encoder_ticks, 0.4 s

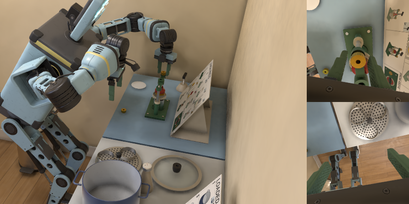R joints 150 52 -85 118 -59 106 -108, 385 -226 329, 0 0 -100, 0 -100 0, 110. L joints 132 49 -93 99 100 -95 122, 523 263 199, 0 0 -100, 95 -33 0, 40. Torso joints 370. Base. Camera 713 -1543 1132, -11 84 -53, 98 18 9
3753,2636,1084,3389,1377,3251,814,110,3555,2601,993,3175,3182,964,3433,40,370,0,0,2048

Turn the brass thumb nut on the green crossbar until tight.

3757,2635,1087,3387,1380,3254,814,110,3574,2598,973,3172,3195,970,3492,23,368,0,0,2048
